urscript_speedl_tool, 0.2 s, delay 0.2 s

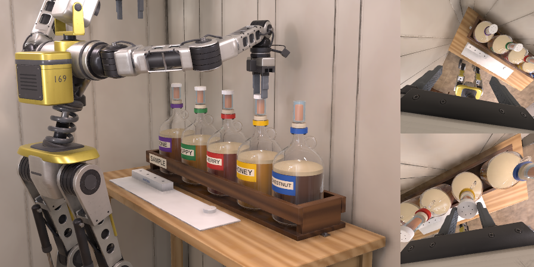R 197 192 1746, 0 100 0, 36 0 -93, 44. L -280 -82 2163, -1 100 0, 77 0 -64, 110. Base. Camera 589, 0 18 98, 100 1 0

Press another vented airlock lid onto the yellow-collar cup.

speedl(in_tool([0.003, -0.001, 0.027, 0.00, 0.00, 0.00]), a=5) # right
rq_move(175) # right
speedl(in_tool([0.000, 0.000, 0.000, 0.00, 0.00, 0.00]), a=5) # left
rq_move(0) # left
set_base([0.000, 0.000, 0.00])
